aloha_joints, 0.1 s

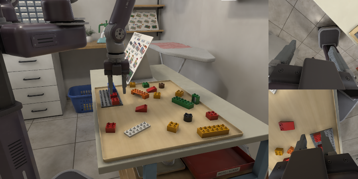R joints 29 29 56 119 -2 -24 116, 202 -262 90, 0 2 -100, -61 80 1, 42. L joints 12 16 18 107 0 40 -28, 411 262 312, -1 0 -100, -27 -96 0, 94. Torso joints 814. Base. Camera -341 -677 362, 79 49 -37, 52 -85 -2
[0.208, 0.272, 0.312, 1.868, 0.001, 0.696, -0.483, 1.00, 0.503, 0.509, 0.974, 2.082, -0.040, -0.420, 2.024, 0.44, 0.814, 0.000, 0.000, 0.000]

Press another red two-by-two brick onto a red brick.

[0.207, 0.271, 0.312, 1.869, -0.001, 0.694, -0.481, 1.00, 0.855, 0.520, 1.007, 2.079, -0.012, -0.459, 1.690, 0.44, 0.814, 0.000, 0.000, 0.000]
